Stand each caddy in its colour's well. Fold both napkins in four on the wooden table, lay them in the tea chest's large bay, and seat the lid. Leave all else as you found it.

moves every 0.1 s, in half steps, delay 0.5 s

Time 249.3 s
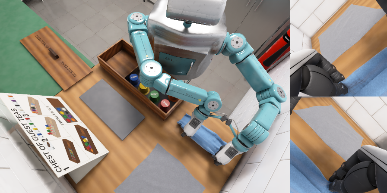C565 R556697297499600500432499427000t515541625i522550626m505549625e508647349 L587697270500600500567500574000t515458624i522450625m504452626e652669335

hold
hold
hold
hold
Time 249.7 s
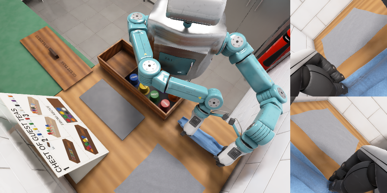C565 R554692297499600500432499427000t515541625i522550626m505549625e507645349 L586693269501600500567499574000t515458624i522450625m504452626e651668333

R498492501 L499490498498500501500
R496482500 L498480496
R491468500498500501500e494468501 L496466495497500503500
R487458501497498503500e488454503 L495456493495500504500
R485448500495498504500e486454504 L494446492493500505500
R482442499495500504500e489458505 L492438492495500504500
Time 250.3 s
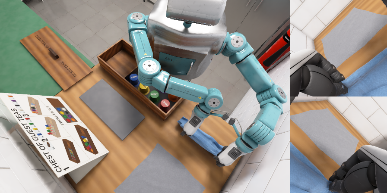C565 R555692297499600500432499427000t515541625i522550626m505549625e507645349 L586693269501600500567499574000t515458624i522450625m504452626e651667333

R482438499495500504500e491450508 L492436491495500504500
R482436499495500504500e491450510 L493434490493500505500
R481436497495500504500e491456510 L493436490493498505500
R479438498497500503500e492454512 L493436490495498504500
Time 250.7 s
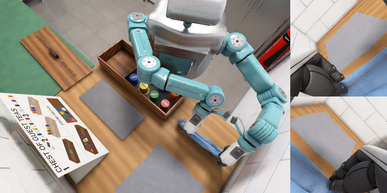C565 R553685297498600498433497426000t515541625i522550626m505549625e505637350 L585685268498600498567503574000t515457624i522450625m504452626e650665332

R479438498498500505500e495450518 L493436488495500502500e489480494
R479436498496500506500e496456517 L493434488495500502500e481468487
R481438495e498466514 L494436487495498502500
R479438496497502503500 L493434488495498504500
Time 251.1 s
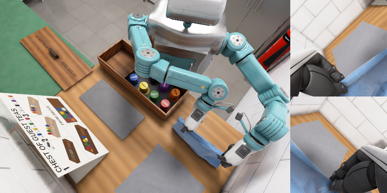C565 R550671296495600494433493426000t515541625i522550626m505549625e504628352 L582671266495600494567508573000t515457624i522450625m504452626e647660329

R477436497496502506500 L493436488495500504500
R479438496496500506500 L493438488
R481448495 L495446489496498502500
R483456496499500503500 L495454489496498502500
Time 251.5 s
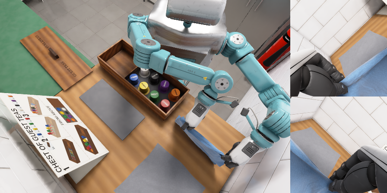C565 R547658295493599491434489426000t515541625i522550626m505549625e503619355 L579658265492599491567512573000t515457624i522450626m504452626e642653326

R487468499499502503500 L499466492
R489478500499502503500 L503478492498498501500
R491488500499500503500 L505490491
L506496493
